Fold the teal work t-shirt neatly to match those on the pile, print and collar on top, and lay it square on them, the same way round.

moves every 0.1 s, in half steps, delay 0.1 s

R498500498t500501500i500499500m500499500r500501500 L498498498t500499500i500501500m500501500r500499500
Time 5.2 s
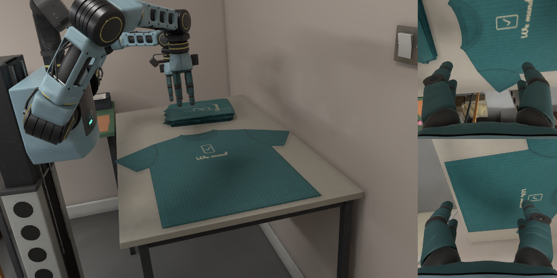C522 R473577539500600500487500599112t519434631i519566631m481566631r481434631e436512472 L456600631500600500513500401112t519566631i519434631m481434631r481566631e383546653

R498506492500496500500t500503501i500495502m500495502r500505502 L496504498500504500500t500497501i500505502m500505502r500495502
R498518486500488500500t500507502i500489503m500489503r500511503 L494512500500512500500t500493502i500511503m500511503r500489503
R498532478500478500500t500502501i500496501m500496501r500504501 L492522502500520500500t500497501i500504501m500504501r500496501
R500542472500472500500t500507502i500489503m500489503r500511503 L490528502500524500500t500493502i500511503m500511503r500489503
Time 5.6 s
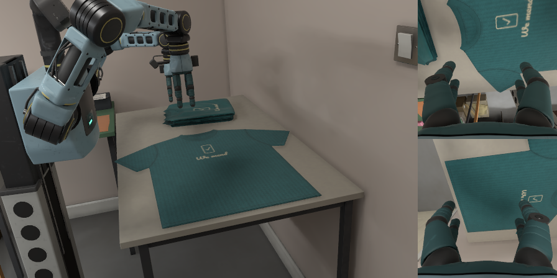C522 R473579537500600500483500598103t519439633i519559633m481559633r481441633e437512471 L455601631500600500508500400104t519561633i519441633m481441633r481559633e382547654

R498550468500466500500t500501500i500499500m500499500r500501500 L488532502500528500500t500499500i500501500m500501500r500499500
R500554466500462500500t500510502i500485503m500485503r500515503 L486536504502532500500t500491502i500514503m500514503r500486503
R498560462500458500500t500497499i500504499m500504499r500496499 L486540504502536500500t500500499i500501500m500501500r500500499
R498564460500456500500t500509501i500485501m500485501r500515501 L484544506500538500500t500487501i500521501m500521501r500479501
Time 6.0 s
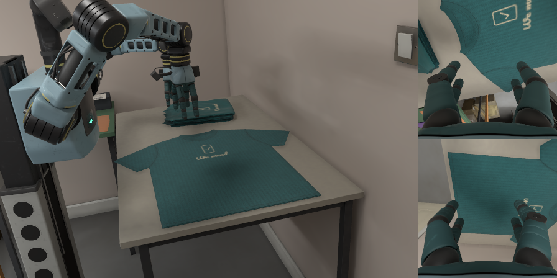C522 R474588532500600500464500593090t519445634i519551635m481551635r481449635e440514466 L454607632500600500492500400090t519555634i519449635m481449635r481551635e381553655

R500568458500454500500t500497497i500508496m500508496r500492496 L484546506500540500500t500503497i500492496m500492496r500507496
R500570456500452500500e516518478 L484548504500542500500t500502498i500492496m500492496r500507497e492612508
R500574454500450500500t500497497i500508496m500508496r500492496e522528466 L484550504500544500500i500489497m500489497r500510497e494624502
R500576452500450500500t500502500i500498500m500498500r500502500 L482552506500544500500t500494500i500507500m500507500r500492500e492618494
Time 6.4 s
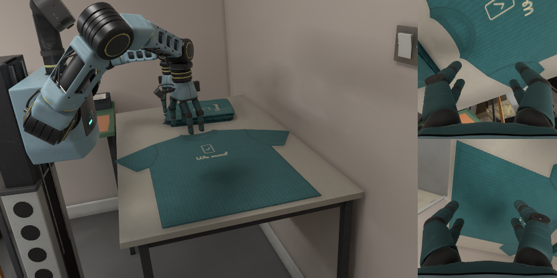C522 R474599526500600500441500581097t519443631i519556632m481556632r481444632e443518461 L452614633500600499469499405094t519556632i519445632m481445632r481554632e380569657

R500578450500448500500t500514502i500480502m500480502r500520502 L480554508502544500500t500498500i500502499m500502499r500499499
R500580450500448498500t500505501i500494501m500494501r500506501 L480554508502546500500t500491501i500513501m500513501r500487501
R498580450500446498500t500512500i500483500m500483500r500517500e528548458 L480554506502546500500t500482500i500526499m500526499r500474499
R498580450500446498500t500498498i500505497m500505497r500495497e532562452 L480554508502548500500t500497500i500504500m500504500r500496500
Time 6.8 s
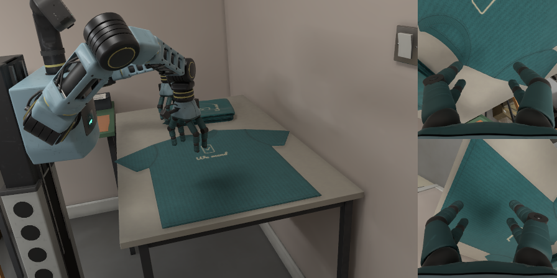C522 R475613518500600500418500558071t519454632i519542633m481542633r481458633e447524455 L449624635500600500444500417062t519541632i519463633m481463633r481536633e377583655

R498580452500446500500t500498499i500504498m500504498r500496498e534576444 L480554506502548500500t500490499i500514498m500514498r500486498
R500580452500446500500t500498499i500505498m500505498r500495498e530580444 L482554506502548500500t500504499i500493498m500493498r500508498
R500578452500448500500t500504500i500497500m500497500r500503500e524580448 L482554506502546500500t500504499i500491498m500491498r500510498
R500576452500448500500t500510500i500487500m500487500r500513500e518578452 L482552508500544500500t500502499i500495499m500495499r500506499
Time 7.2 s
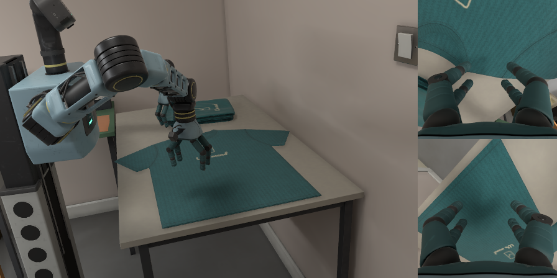C522 R475624511500600500406500535077t519453631i519546631m481546631r481454631e452536446 L447632636500600500427500432066t519543632i519461631m481461631r481539632e373589653

R500574454500450500500t500504500i500494500m500494500r500506500e512574454 L482550508500544500500t500502500i500494500m500494500r500506500
R498572454500452498500t500511499i500483498m500483498r500517498e506570456 L484548508500542500500t500499500i500499500m500499500r500501500
R498570456500454498500t500498499i500504499m500504499r500496499e502564460 L484546506500540500500
R500566460500456498500t500501500i500503500m500503500r500497500e500564464 L486544504502538500500i500501500m500501500r500499500
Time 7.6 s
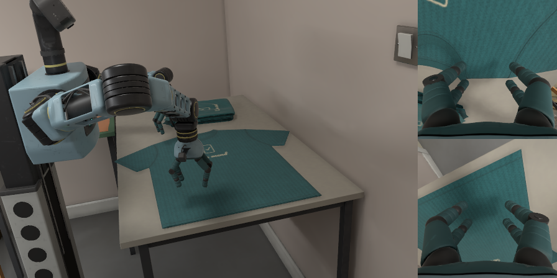C522 R475636504500600500400500509055t519462631i519534631m481534631r481466631e453547439 L444640637500600500413500451071t519544631i519457631m481457631r481543631e369592651

R500560462500460500500t500496500i500508500m500508500r500492500e498556470 L486542504502536500500t500498500i500504500m500504500r500496500
R500556466500462500500t500500501i500502500m500502500r500498500e496552472 L488538504502534500500t500491499i500514499m500514499r500486499
R500550468500466500500i500501500m500501500r500499500e496542480 L488534504500530500500t500496500i500506500m500506500r500494500
R498546472500470498500e496538484 L488530504500526500500t500488499i500516498m500516498r500484498
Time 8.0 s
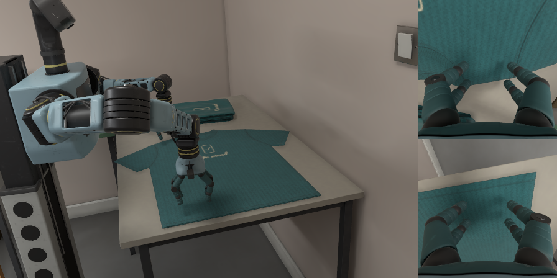C522 R475645499500600500401500487065t519459631i519540631m481540631r481460631e453556434 L443647638500600500405500468056t519538631i519465631m481465631r481535631e367592650

R498534478500478498500e496530488 L490522502500520500500t500503500i500494500m500494500r500506500
R498522486500486498500e496520490 Lt500504500
hold
L498500500
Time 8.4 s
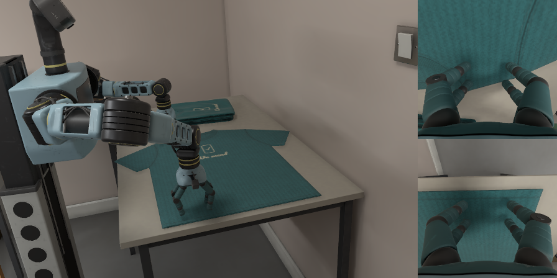C522 R476650496500600500403500477064t519460632i519540631m481540631r481460631e452559432 L442649638500600500403500477062t519540631i519461631m481461631r481539631e366593650

hold
hold
R498498498
hold
L498498498
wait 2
R498504500 L498502498
R498508500 L498506498
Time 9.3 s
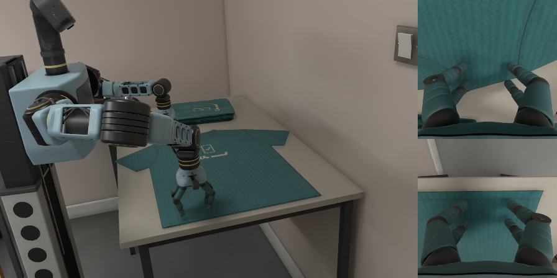C522 R476650496500600500403500477064t519460632i519540631m481540631r481460631e452559432 L442650638500600500403500477064t519540631i519460631m481460631r481540631e366593650

R498512498 L498510498
R500514498 L498514498
R500516498 L498516500
R498518500 L498516498
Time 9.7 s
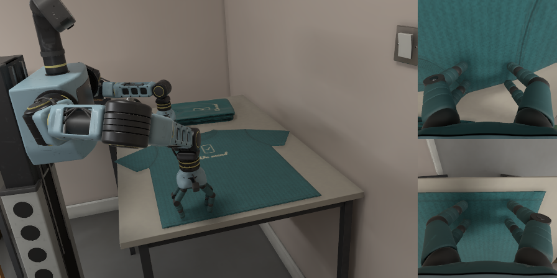C522 R476652496500600500403500477064t519460632i519540631m481540631r481460631e453560433 L442652638500600500403500477064t519540631i519460631m481460631r481540631e366593650

R498516500 L498516498
R498514498 L498512498
hold
Rt500500499 L498504500
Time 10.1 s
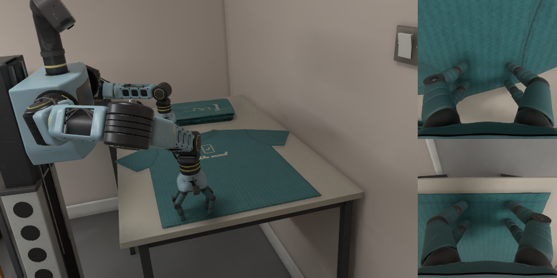C522 R476654496500600500403501477064t519460632i519540631m481541631r481460631e453561433 L441654638500600500403500477064t519540631i519459631m481460631r481540631e366594650

hold
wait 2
Rt500504500i500494500m500494500r500506500 Lt500496500i500507500m500507500r500494500
Rt500512499i500483498m500483498r500517498 Lt500488499i500518498m500518498r500483498
Rt500519498i500472495m500472495r500528495 Lt500481497i500528495m500528495r500472495
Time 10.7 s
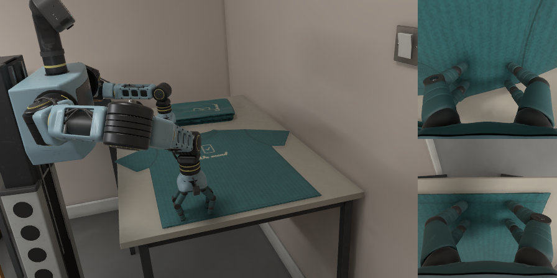C522 R476654496500600500403500477061t519461631i519539631m481539631r481461631e453561433 L441654638500600500403500477061t519539631i519462631m481462631r481538631e366594650

Rt500517497i500475495m500475495 Lt500483497
Rt500511498i500485497m500485497r500515497 L498500498t500491499i500513497m500513497r500487497
Rt500506500i500495500m500495500r500505500 Lt500503501i500496501m500496501r500504501
Ri500501502m500500502r500500502 Lt500512503i500483504m500483504r500517504
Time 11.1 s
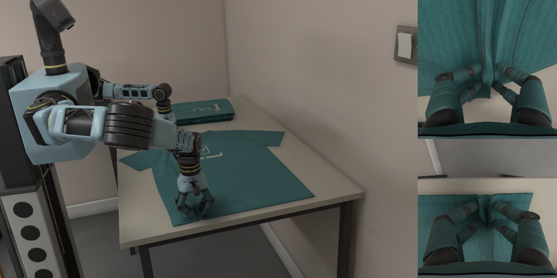C522 R476655496500600500403500477018t519480628i519514627m481514627r481485627e453562433 L442654638500600500403500477020t519521629i519485627m481485627r481515627e366594650

Rt500501501i500503502m500503502r500498502 Lt500513502i500480504m500480504r500520504
Rt500500501i500503502m500503502r500498502 Lt500511501
Rt500500501r500497501 Lt500508501i500490501m500491501
Rt500500501i500503501m500503501r500497501 Lt500506500i500493500m500494500r500505500
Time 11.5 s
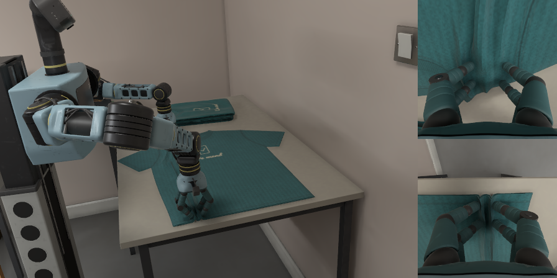C522 R476654496501600500403501477019t519481630i519516629m481516629r481484629e453561433 L441654638500600500403500477053t519536631i519467631m481466631r481533631e366594650

Ri500502501m500502501r500497501 Li500495500
Rt500499501i500503501m500503501r500496501 Lt500496499i500506499m500506499r500494499
Rt500494501i500508501m500508501r500492501 Lt500484497i500524495m500524495r500477495
Rt500488501i500513501m500513501r500487501 Lt500472493i500540486m500539486r500461486
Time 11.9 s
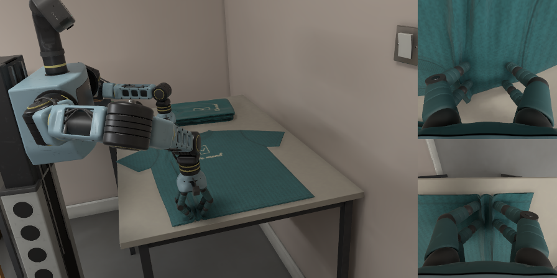C522 R476654496501600500403501477021t519481630i519518630m481518630r481482630e453561433 L441654638500600500403500477053t519536630i519466631m481467631r481532631e366594650

Rt500487500i500514501m500514501r500487501 Lt500471491i500541482m500541482r500460482
Rt500489500i500512501m500512501r500488501 Lt500482495i500523490m500523490r500477490
Rt500492500i500510501m500510501r500490501 Lt500495501i500504502m500510499r500491499
Ri500508501m500508501r500492501 Lt500499502i500499504m500504501r500496501
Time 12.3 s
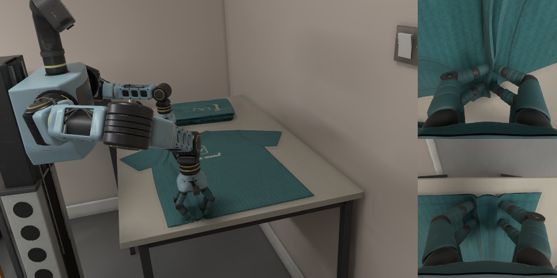C522 R476654496500600500403501477046t519468631i519530631m481530631r481469631e453561433 L441654638500600500403500477002t519513626i519495623m481491625r481509625e366594650

Lt500501503i500497504m500501502r500498502
Rt500504500i500493499m500493499r500507499 Lt500502502i500496503m500499501r500500501
Rt500518497i500473493m500473493r500528493 Lt500507502i500489503m500492502r500508502
Rt500530491i500456482m500456482r500544482 Lt500513502i500481504m500483503r500517503
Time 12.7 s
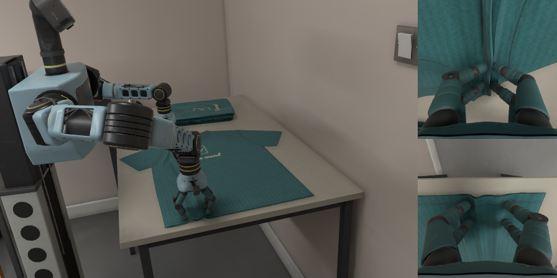C522 R476654496500600500403500477041t519470630i519527630m481527630r481473630e453561433 L441654638500600500403500477010t519516630i519490628m481489628r481511628e366594650

Rt500530488i500457478m500457478r500542478 Lt500514502i500480503m500481503r500519503
Rt500519494i500476489m500476489r500524489 Lt500512501i500485502
R498500500t500508499i500491498m500487496r500513496 Lt500509501i500489501m500490501
Rt500503502i500499503m500495501r500505501 Lt500506500i500492500m500493500r500505500
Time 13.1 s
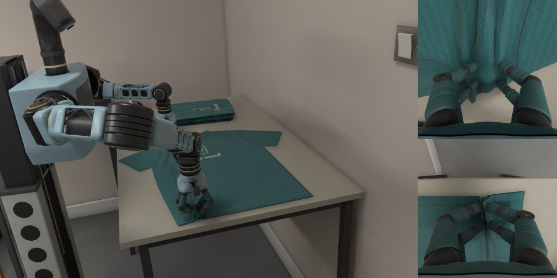C522 R476654496500600500403500477002t519487626i519505624m481508625r481491625e453562433 L442654638500600500403500477040t519529631i519473631m481473631r481527631e366594650

Rt500501501i500501502m500498501r500502501 Li500494500
Rt500500501i500502502m500500501r500501501 Lt500496499i500506499m500506499r500494499
Rt500495501i500508503m500507502r500493502 Lt500483497i500525494m500525494r500476494
Rt500489502i500516504m500515503r500485503 Lt500472491i500541483m500540483r500461483
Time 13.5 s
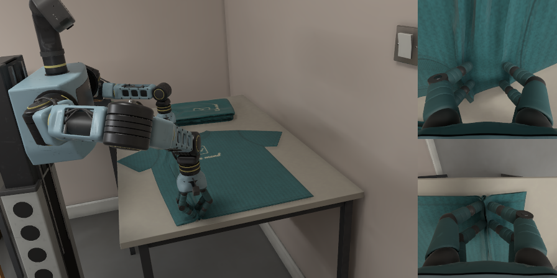C522 R476654496500600500403501477006t519486629i519508627m481509628r481491628e453561433 L441654638500600500403500477044t519531631i519471631m481471631r481527631e366594650

Rt500488502i500518503m500517503r500483503 Lt500471488i500541478m500541478r500460478
Rt500489502i500516502m500516502r500484502 Lt500482493i500524488m500524488r500477488
Rt500492502i500514502m500513502r500487502 Lt500492499i500510498m500515495r500486495
Rt500494501i500511501m500510501r500490501 Lt500497501i500502501m500507499r500493499
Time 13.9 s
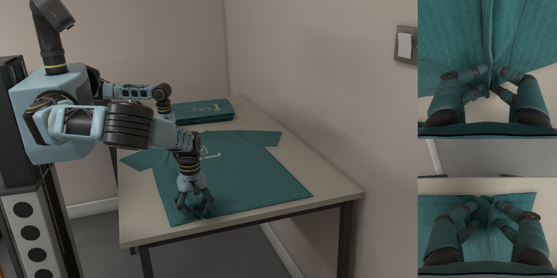C522 R476654496501600500403501477034t519474631i519524630m481525630r481475630e453561433 L441654638500600500403500477002t519513626i519495624m481491626r481509626e366594650

Ri500508501m500508501r500492501 Lt500499501i500500502m500503500r500496500
Rt500504499i500494499m500495499r500506499 Lt500500501i500498502m500502500r500498500
Rt500517495i500474493m500475493r500525493 Lt500504502i500492503m500495502r500504502
Rt500528489i500459482m500459482r500541482 Lt500509502i500486504m500488503r500512503
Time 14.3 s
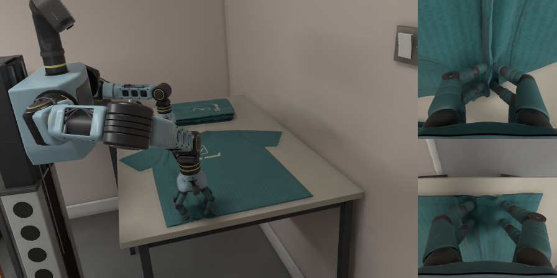C522 R476654496500600500403500477031t519477630i519524630m481524630r481477630e453561433 L441654638500600500403500477007t519515629i519491628m481490628r481510628e366594650

Rt500529487i500458477m500458477r500542477 Lt500510502i500484503m500486503r500514503
Rt500517494i500477488m500476488r500524488 Lt500509502i500486503
Rt500509499i500488496m500486495r500515495 Lt500507501i500489502m500492501
Rt500504501i500496500m500493499r500507499 Li500492501m500494500r500504500
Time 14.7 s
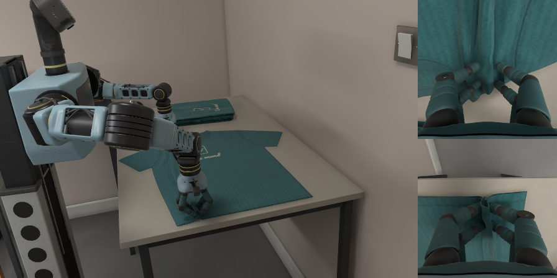C522 R476654496500600500403500477001t519489626i519507625m481508626r481491626e453562433 L442654638500600500403500477030t519524631i519477631m481478631r481522631e366594650

Rt500502501i500498501m500496500r500504500 Lm500495500
Rt500501501i500499501m500497500r500502500 Lt500496499i500506499m500505499r500494499
Rt500496501i500505502m500503501r500496501 Lt500486496i500522493m500521494r500479493
Rt500491502i500511503m500510503r500490503 Lt500475491i500537484m500536484r500465484
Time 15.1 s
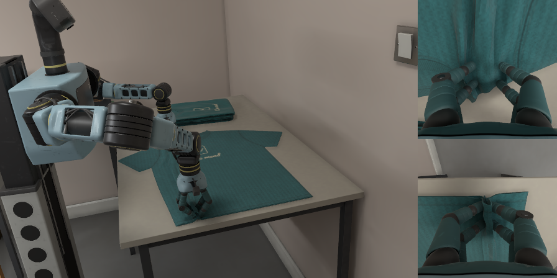C522 R476654496500600500403501477003t519489629i519509628m481510628r481491628e453562433 L441654638500600500403500477032t519524631i519476631m481476631r481521631e366594650

Rt500490502i500512503m500512503r500488503 Lt500473488i500538478m500538478r500463478
Rt500490502i500512503m500512503r500488503 Lt500485494i500521489m500523488r500478488
Rt500492502i500510502m500510502r500490502 Lt500492498i500511496m500516494r500486494
Ri500509502m500508502r500492502 Lt500497500i500505499m500509497r500492498
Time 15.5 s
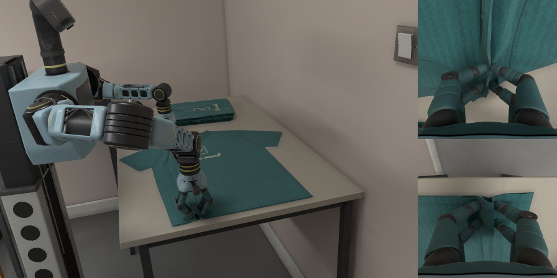C522 R476654496501600500403501477025t519478631i519520631m481520631r481479631e453561433 L441654638500600500403500477002t519511627i519493626m481490628r481508627e366594650

Rm500507501r500494501 Lt500499501i500502501m500505499r500495500
Rt500504499i500495499m500495499r500506499 Li500501501m500504499r500496500
Rt500515495i500478492m500478492r500522492 Lt500502502i500496502m500499501r500502501
Rt500524490i500465483m500465483r500535483 Lt500506502i500491503m500494502r500508502
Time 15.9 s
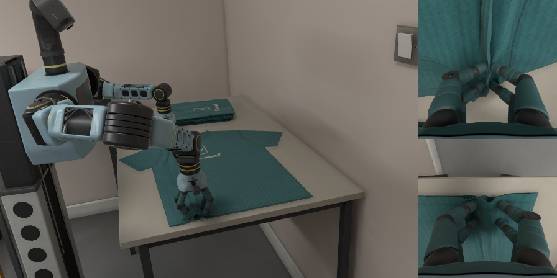C522 R476654496500600500403500477019t519482630i519517630m481517630r481483630e453561433 L441654638500600500403500477004t519512629i519492628m481489629r481509629e366594650

Rt500523489i500466480m500466480r500534480 Lt500507502i500489503m500492502r500510502
Rt500512495i500482491m500480490r500521490 Lt500507502i500490503m500492502r500509502
Rt500506498i500490496m500488495r500513495 Li500492502m500494501r500505501
Rt500506499i500490497m500488496r500512496 Lt500498500i500503500m500503500r500497500
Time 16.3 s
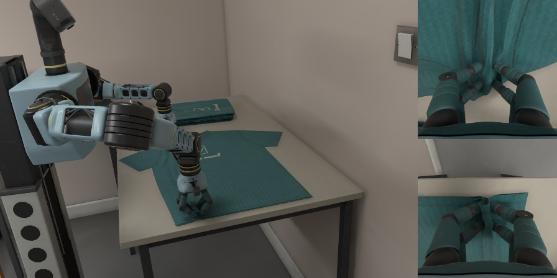C522 R476655496500600500403500477001t519489627i519506626m481509627r481491627e453562433 L442654638500600500403500477019t519518631i519483631m481483631r481517631e366594650

Ri500491497m500489496 Lt500492497i500513496m500513496r500487496
Rt500505499i500493498m500491497r500509497 Lt500486494i500522491m500522491r500479491
Rt500503500i500496499m500493498r500507498 Lt500486494i500522490m500521490r500479490
Rt500502500i500498500m500496499r500504499 Lt500493498i500510496m500511496r500489496
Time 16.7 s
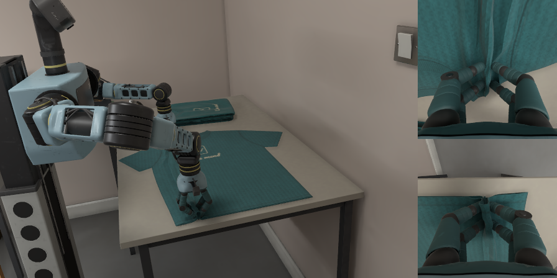C522 R476654496500600500403501477002t519489629i519507628m481509629r481491629e453562433 L441654638500600500403500477002t519511628i519492628m481491628r481509628e366594650

Rt500506498i500492497m500490496r500510496 Lt500489496i500516492m500518491r500482491
Rt500508497i500488495m500486494r500513494 Lt500488495i500518491m500519490r500481490
Rt500515493i500479488m500477487r500523487 Lt500481489i500528481m500530480r500470480
Rt500521488i500471479m500468478r500531478 Lt500478487i500533476m500534475r500466475
Rt500525485i500467474m500465473r500536473 Lt500476485i500534473m500536472r500464472
Rt500525484i500466473m500464472r500536472 Li500535473
Rr500537471 Lr500463472
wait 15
R502492498 L502488500
R506480500 L506476502
R510466500 L510464502
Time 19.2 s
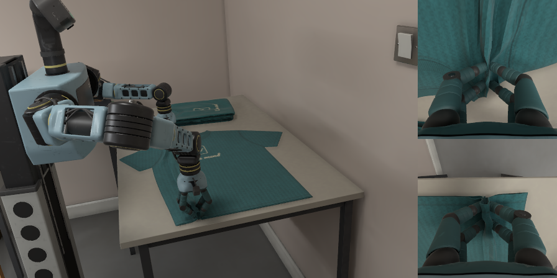C522 R476653496500600500403500477001t519490629i519506628m481508629r481491629e453561433 L442653638500600500403500477001t519510628i519493628m481491629r481509629e366593650

R514454500 L512454502
R516448500 L514448504
R516444502 L516444504
R518444502 L516444504
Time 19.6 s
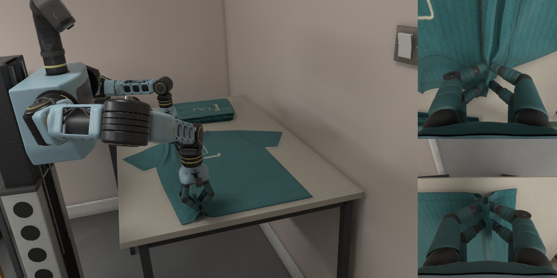C522 R479646497500600500403501477001t519490629i519506628m481508629r481491629e452558432 L444646639500600500403500477001t519510628i519493628m481491629r481509629e369592651

R516446502 L516446504
R514452502 L514452504
R510460500 L510458504
R506472500 L506472502
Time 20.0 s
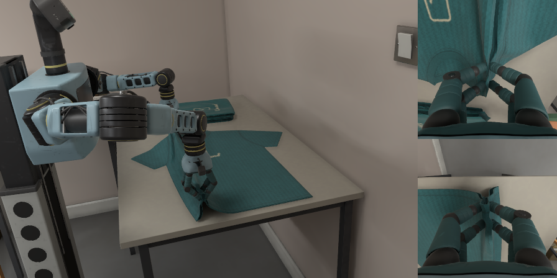C522 R481638497500600500403501477001t519490629i519506628m481508629r481491629e451556432 L447638640500600500403500477001t519510628i519493628m481491629r481509629e372589653

hold
hold
R500498498
hold
L498498498
